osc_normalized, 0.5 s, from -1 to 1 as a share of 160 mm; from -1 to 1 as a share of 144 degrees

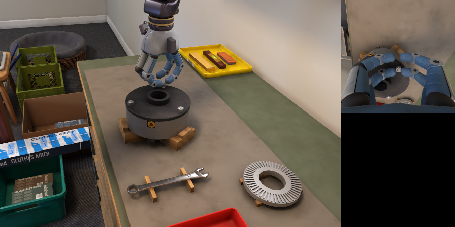R 851 286 105, 0 0 -100, 96 28 0, 8, tips 18 -13 130, 18 11 130, -18 14 130, -18 -13 130. Base. Camera 617 -377 483, 31 77 -56, 94 -35 4

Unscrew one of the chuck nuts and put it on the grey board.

[0.102, -0.032, -0.001, -0.001, 0.002, -0.418, 0.77, 0.000, 0.000, 0.000, 0.000, 0.000, 0.000, 0.000, 0.000, 0.000, 0.000, 0.000, 0.000, 0.000, 0.000, 0.000]
